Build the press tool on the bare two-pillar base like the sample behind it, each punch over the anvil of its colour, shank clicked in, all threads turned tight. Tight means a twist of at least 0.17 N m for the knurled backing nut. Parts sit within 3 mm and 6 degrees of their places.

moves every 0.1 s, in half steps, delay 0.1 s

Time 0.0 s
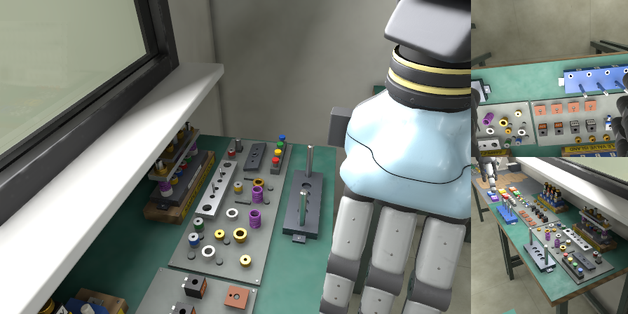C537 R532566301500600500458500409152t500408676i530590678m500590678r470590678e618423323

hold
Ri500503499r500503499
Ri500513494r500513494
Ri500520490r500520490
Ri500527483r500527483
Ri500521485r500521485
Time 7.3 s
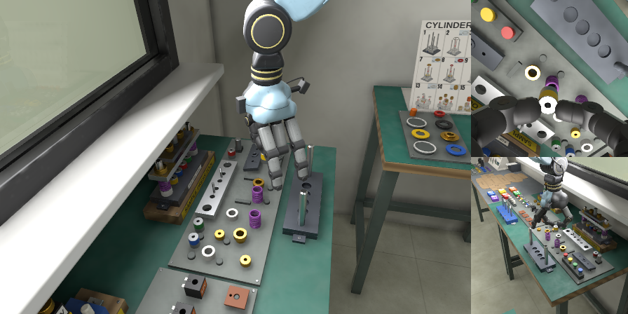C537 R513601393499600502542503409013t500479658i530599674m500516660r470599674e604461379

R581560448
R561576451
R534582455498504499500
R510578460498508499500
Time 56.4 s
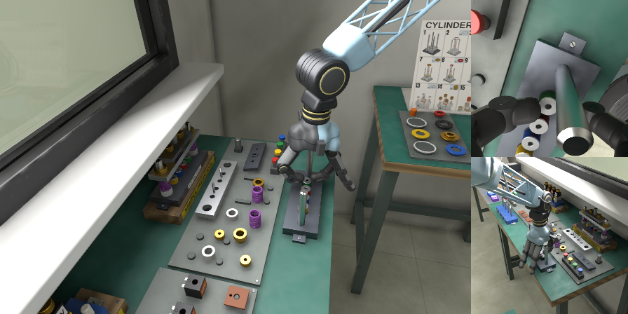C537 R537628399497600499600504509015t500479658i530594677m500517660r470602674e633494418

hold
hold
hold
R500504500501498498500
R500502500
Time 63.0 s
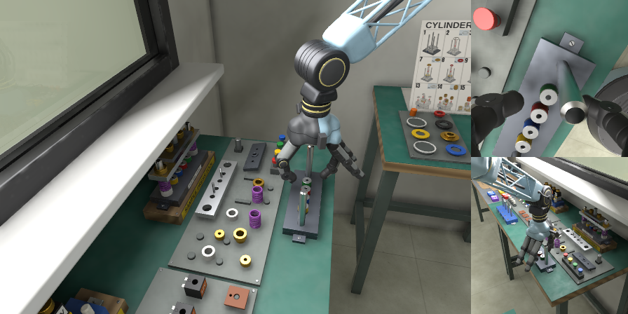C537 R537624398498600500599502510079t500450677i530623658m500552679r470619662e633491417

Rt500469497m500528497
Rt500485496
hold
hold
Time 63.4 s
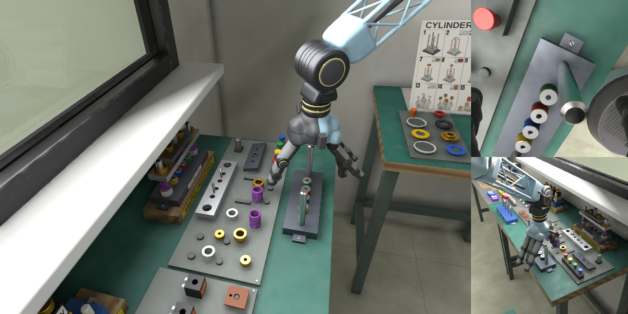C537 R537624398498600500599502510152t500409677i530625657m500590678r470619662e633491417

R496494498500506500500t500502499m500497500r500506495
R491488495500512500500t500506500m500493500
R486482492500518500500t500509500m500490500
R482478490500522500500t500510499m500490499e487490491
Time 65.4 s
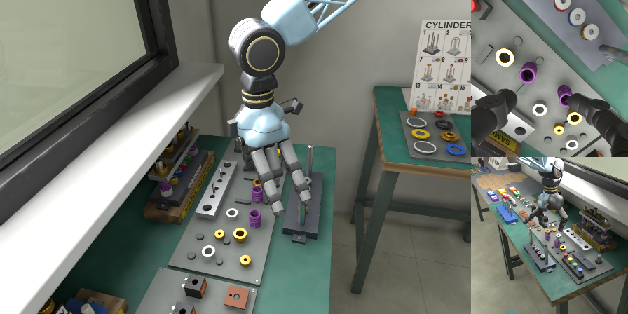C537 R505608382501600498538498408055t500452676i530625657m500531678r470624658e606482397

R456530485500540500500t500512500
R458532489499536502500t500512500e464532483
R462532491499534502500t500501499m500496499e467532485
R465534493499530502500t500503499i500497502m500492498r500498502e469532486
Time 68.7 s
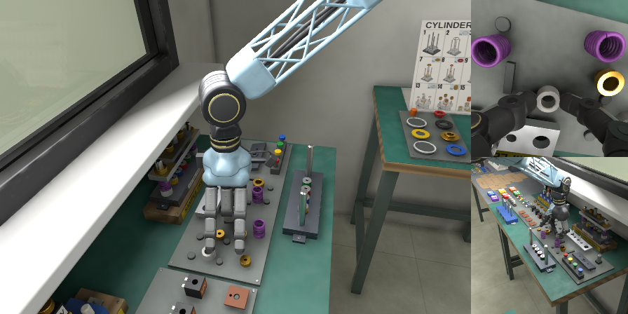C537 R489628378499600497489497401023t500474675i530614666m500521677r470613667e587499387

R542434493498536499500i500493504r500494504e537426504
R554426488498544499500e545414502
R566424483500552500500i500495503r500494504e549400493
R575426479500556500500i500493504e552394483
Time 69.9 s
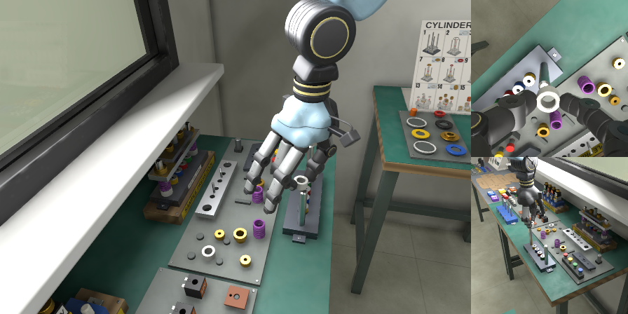C537 R527599367496600499413496451023t500474675i530595676m500521677r470600674e612451376

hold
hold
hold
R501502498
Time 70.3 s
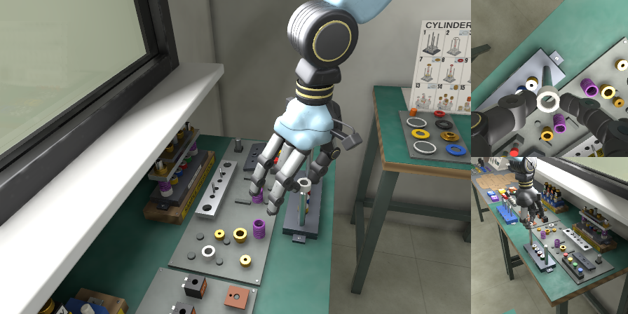C537 R527600367497600498412497452023t500474675i530594676m500521677r470595676e612450376

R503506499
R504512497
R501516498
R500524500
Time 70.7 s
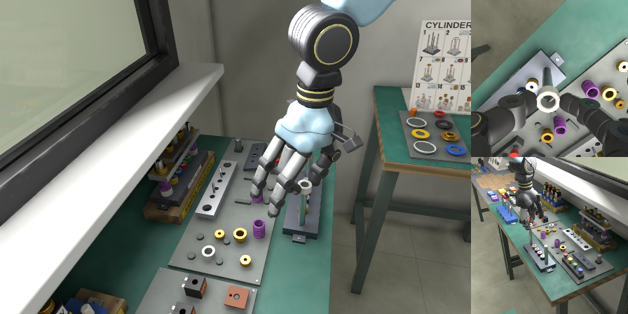C537 R527601367497600498413497452023t500474675i530594676m500521677r470595676e611451376

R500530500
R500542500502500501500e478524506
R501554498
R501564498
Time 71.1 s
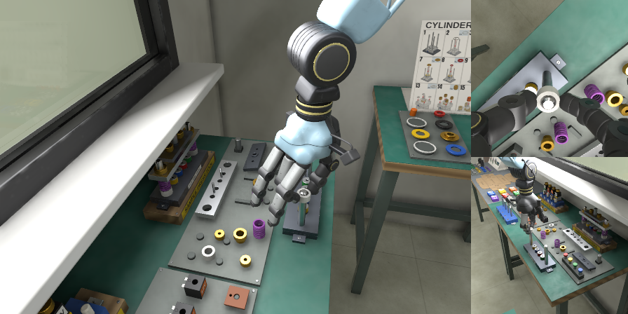C537 R527609367497600499413497452023t500474675i530594676m500521677r470595676e608454377

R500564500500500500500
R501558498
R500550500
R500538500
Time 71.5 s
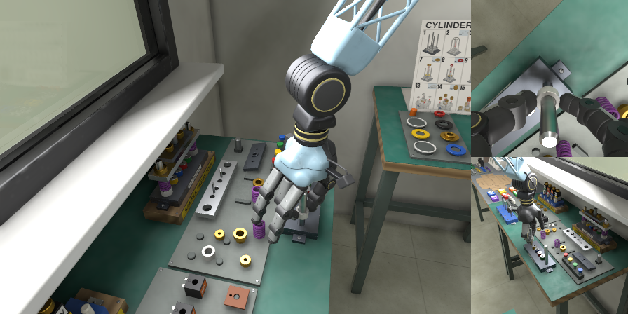C537 R527621367497600499413497452023t500474675i530594676m500521678r470595676e602461378

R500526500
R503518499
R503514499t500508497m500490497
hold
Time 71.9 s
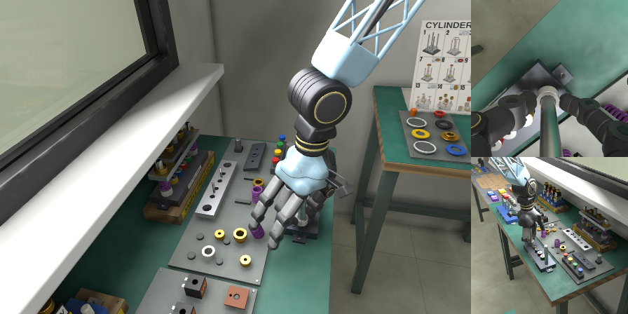C537 R527625367495600498413495452023t500474675i530594676m500520678r470602673e600464378

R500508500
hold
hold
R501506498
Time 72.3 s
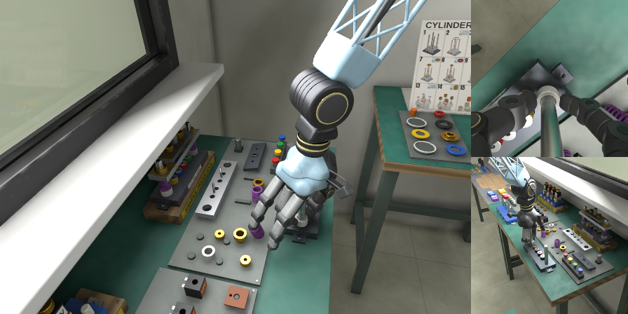C537 R527626367494600498413494452023t500474675i530594676m500521678r470603672e600464378

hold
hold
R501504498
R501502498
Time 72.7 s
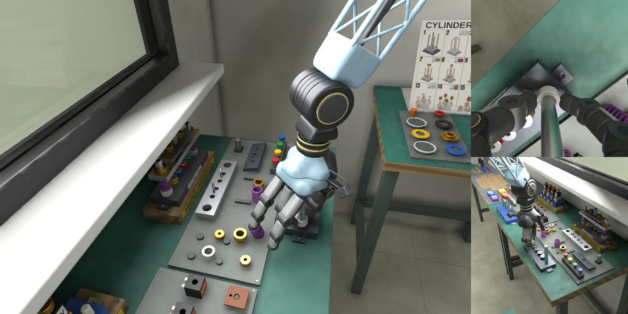C537 R527626367494600498413494452023t500474675i530594676m500521678r470603672e600464378

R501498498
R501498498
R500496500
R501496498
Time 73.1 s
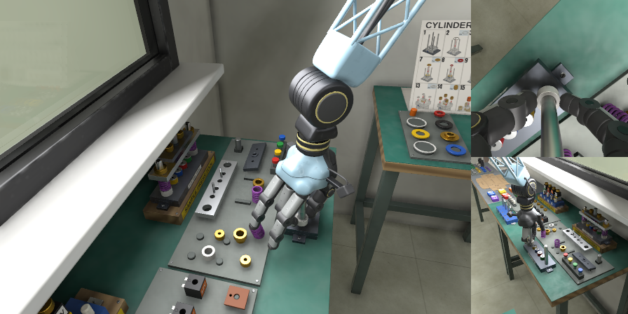C537 R527625367495600498413495452023t500474675i530594676m500521678r470601673e600464378

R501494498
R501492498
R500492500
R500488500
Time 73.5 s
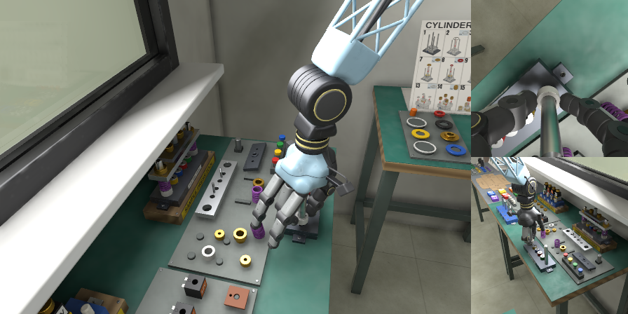C537 R527624367496600499413496452023t500475675i530594676m500521678r470597675e600463378

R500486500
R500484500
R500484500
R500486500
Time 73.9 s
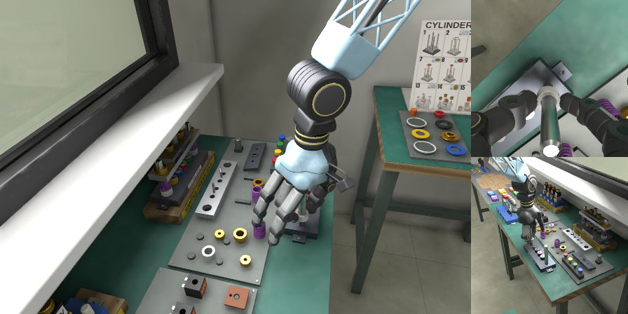C537 R527621367497600499413497452023t500475675i530594676m500521678r470595676e601462378

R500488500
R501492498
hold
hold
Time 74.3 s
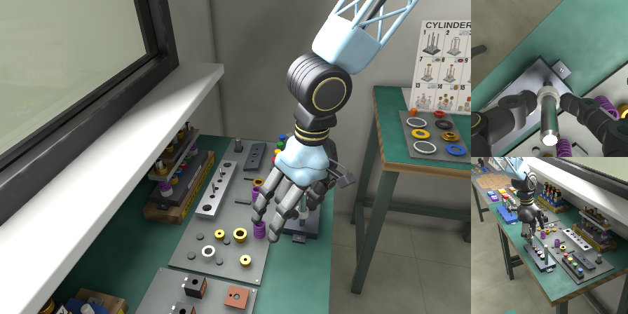C537 R527619367497600499413497452023t500475675i530594676m500521678r470595676e602461377

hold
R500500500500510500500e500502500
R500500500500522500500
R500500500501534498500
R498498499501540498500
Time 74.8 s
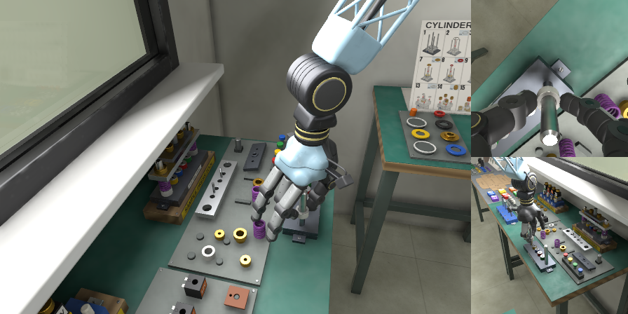C537 R527619367497600499409497458023t500475675i530594676m500521678r470595676e602461377

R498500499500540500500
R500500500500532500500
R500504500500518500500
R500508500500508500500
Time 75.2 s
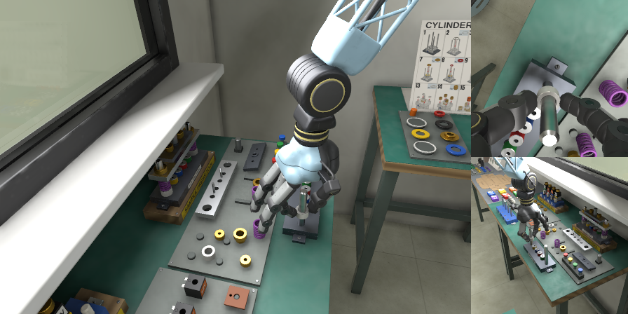C537 R527619367497600500402497482023t500475675i530594676m500521678r470595676e600459372

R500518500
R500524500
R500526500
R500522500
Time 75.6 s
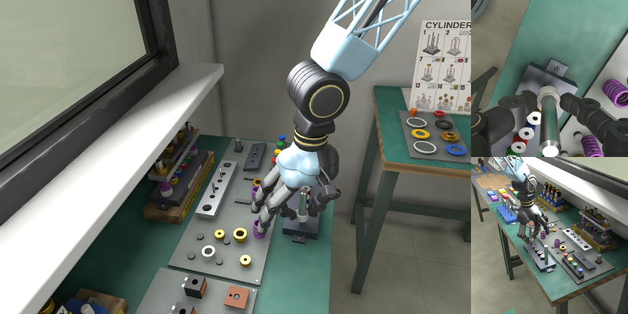C537 R527622367497600500401497486023t500475675i530594676m500521678r470595676e598461372

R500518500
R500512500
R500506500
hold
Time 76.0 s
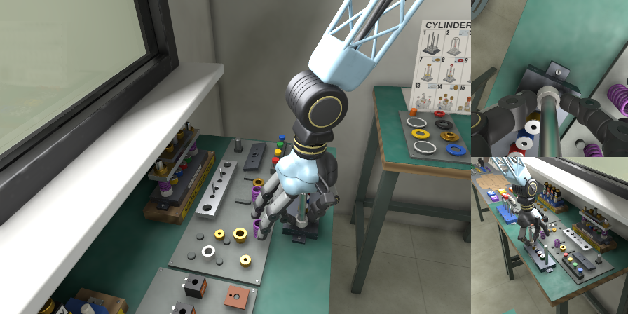C537 R527626367497600500401497486023t500475675i530594676m500521678r470595676e596463372

hold
hold
R500498500t500504499m500494498
R500496500t500499500m500499500
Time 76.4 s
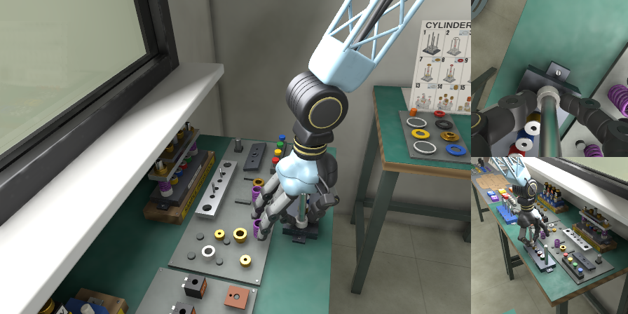C537 R527627367497600500401497486023t500475675i530594676m500521678r470595676e596463372

R500492500m500501500
R499486497500502500500
R500474484500516500500t500499500m500501500
R497466469500534500500i500502499m500501500r500502499
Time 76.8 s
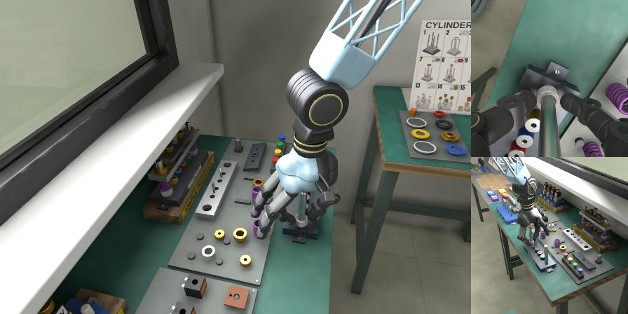C537 R527625367497600500401497487026t500473675i530594676m500522678r470595676e596462372

R482464458500554500500t500496500i500510495m500505500r500510495e489470449
R462470457500566500500i500516492m500505500r500517491
R440480463500574500500t500498501i500521488r500518489
R420488468500580500500m500502500r500515490
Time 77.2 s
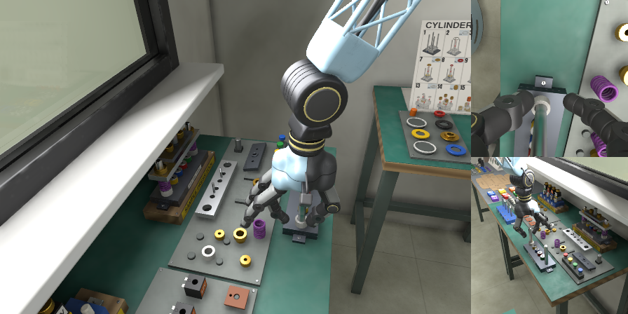C537 R522618359497600501403497525033t500470675i530607670m500527678r470608670e594457362

R404496471500584500500i500513490r500512491
R396504478500584500500i500508493r500509492
R392510480502584501500i500506495e436554442
R390514485502580501500r500504496e437562445
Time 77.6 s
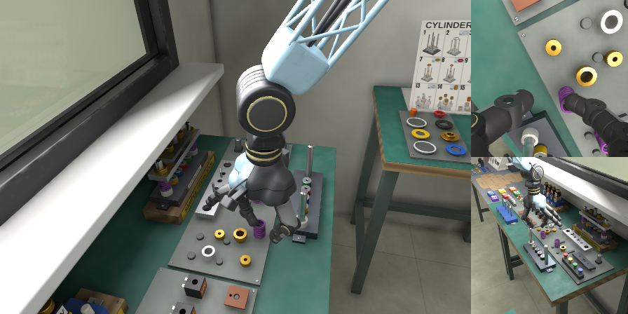C537 R503618354499600502433498575035t500470676i530622659m500528678r470621660e583462349

R395518488502574501500e441568450
R405520491501566503500r500505496
R421520494501556503500r500505496
R439516499501542503500
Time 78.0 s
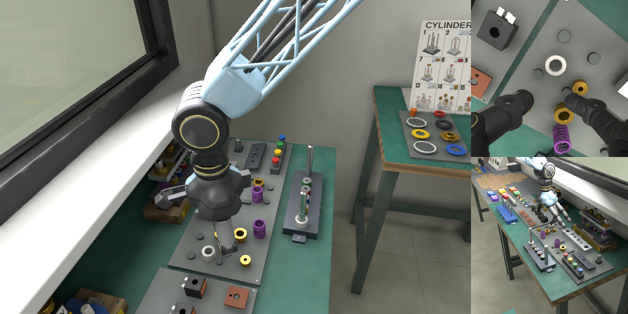C537 R483621352500600503478497598035t500470676i530624657m500528678r470622659e571475339

R464514499502524501500
R486510501
R500504500
hold
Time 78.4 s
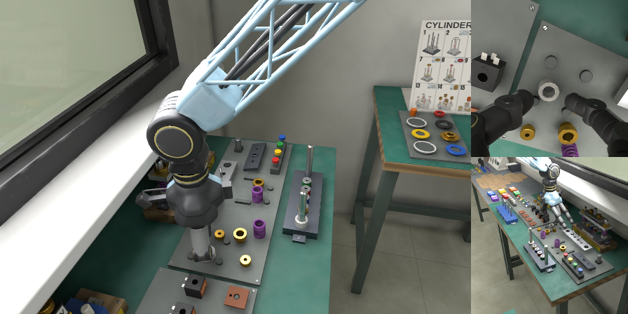C537 R476624352500600503493497600035t500470676i530624657m500528678r470624658e566484335

hold
hold
R500508500
R500516500
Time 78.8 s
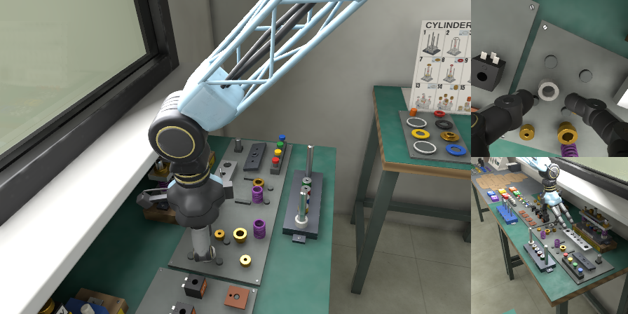C537 R476624352500600504493496600035t500470676i530624657m500528678r470624658e566483335

R500524500
R500524500
R500520500
R500514500t500502500m500498500r500501499
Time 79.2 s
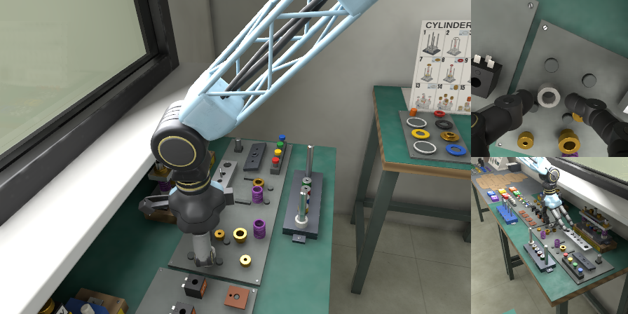C537 R476628352500600504493496600035t500470676i530624657m500528678r470624658e565486335

R500508500t500506500m500494500
R502506501
Rt500506500m500494500
Rt500502500m500494500
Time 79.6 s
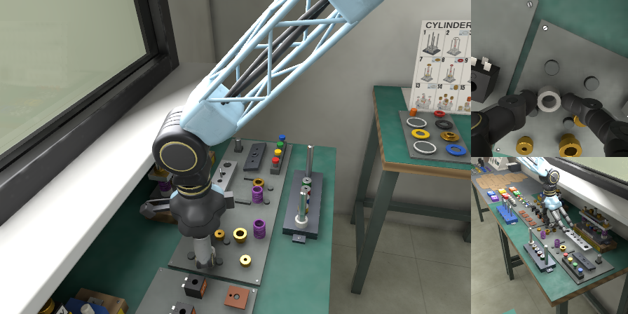C537 R476630352500600504493496600026t500474676i530624657m500523678r470623659e564487335

Rt500503499m500496498
Rt500506498i500496504m500491497r500499501
Rt500509497i500493506m500487495r500494505
R500496500i500493506r500491507
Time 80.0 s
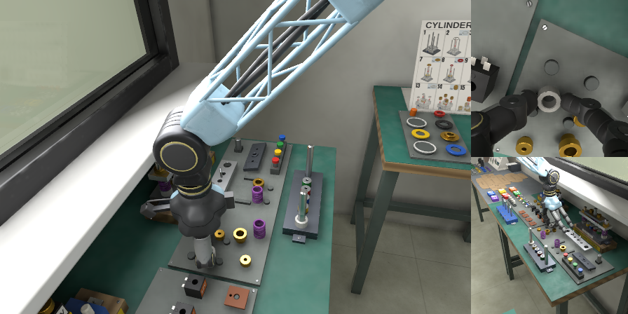C537 R476630352500600504493496600023t500475676i530622659m500522678r470622660e565487336

R500488500t500509497i500492506m500487495r500491507
R505476503499504502500i500492506r500492506
R517464511499510502500i500492506r500492505
R531452523500520500500i500492505r500494504
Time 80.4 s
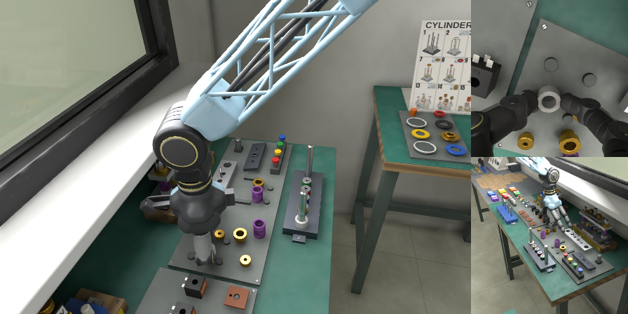C537 R477627352499600503495497600022t500476676i530613667m500521678r470611668e565486336

R544446536501526498500i500493504r500495503
R557446547500532500500i500495503r500494503
R569448561500538500500i500494503r500496502
R578448570500542500500i500494503r500496502
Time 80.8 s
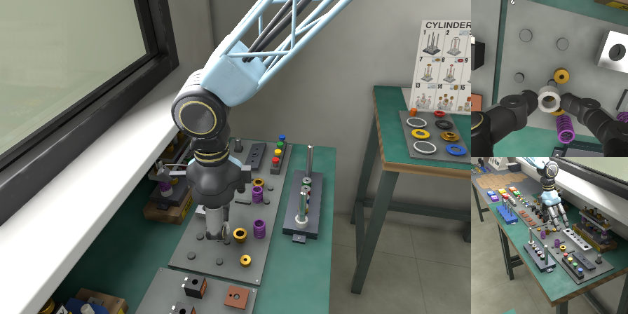C537 R486617360500600504514497599022t500476676i530605672m500521678r470603673e571474337

R585448574501546498500r500495502e548434524
R589452580501548498500i500495502e550438525
R594456587499548497500r500496502
R595460588499548497500i500496502r500496502
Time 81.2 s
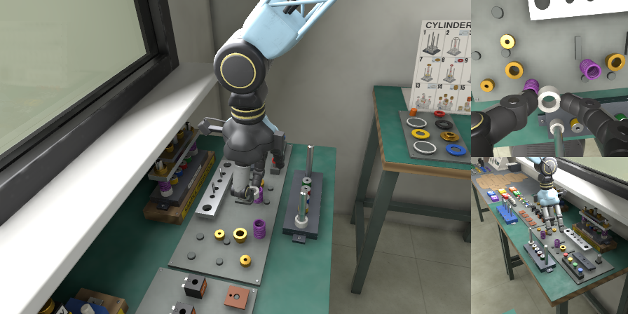C537 R504607375501600504545496589022t500476676i530598675m500521678r470598675e581460341

R595464586498548499500
R591470584500546500500
R586476581501544498500
R577482576501540498500
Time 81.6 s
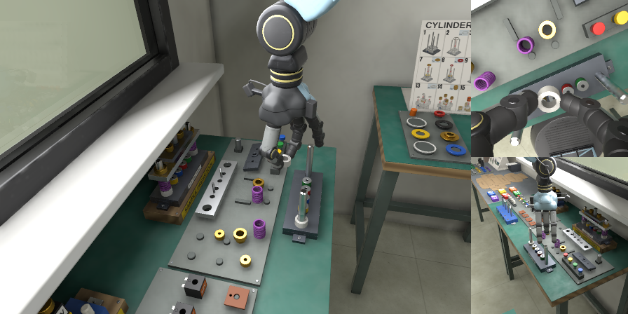C537 R523600392501600503571497570022t500476676i530595676m500521678r470595677e590451346

R570488568501534498500
R561496560501528498500
R548502546501522498500
R531506531500514500500
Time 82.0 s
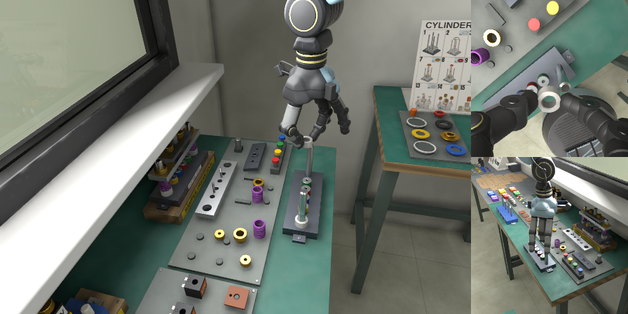C537 R536599405503600502585496552022t500476676i530595677m500521678r470594677e596447350

R515508515500506500500
hold
hold
hold
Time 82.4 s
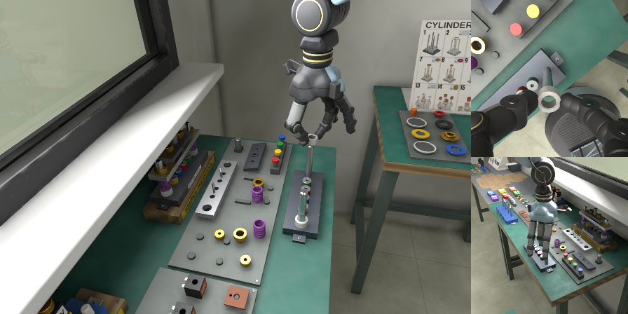C537 R539600408503600502588497548022t500476676i530595677m500521678r470594677e597447352

R502500501
Re503500506
hold
hold
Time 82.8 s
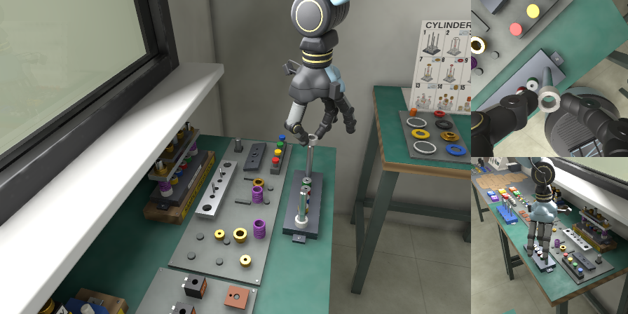C537 R539600408503600502588496548022t500476676i530595677m500521678r470594677e597448352

R500502500
R500506500498500499500
R500510500
R500516500
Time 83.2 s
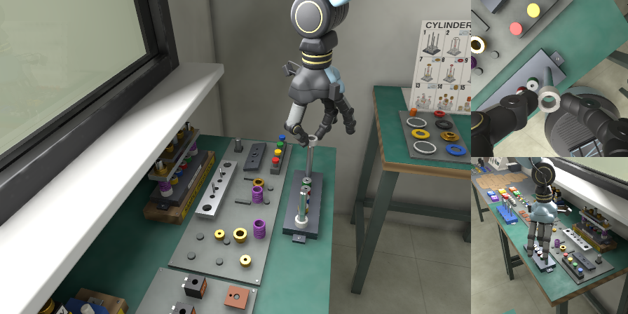C537 R539601408503600502588496548022t500476676i530595677m500521678r470594677e597448353

R500524500
R500532500
R500544500
R500552500
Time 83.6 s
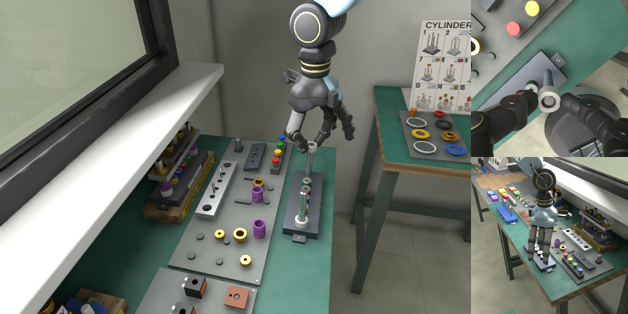C537 R539606408503600501588496548022t500476676i530595677m500521678r470594677e595451354

R500562500
R500564500
R501560498
R500550500
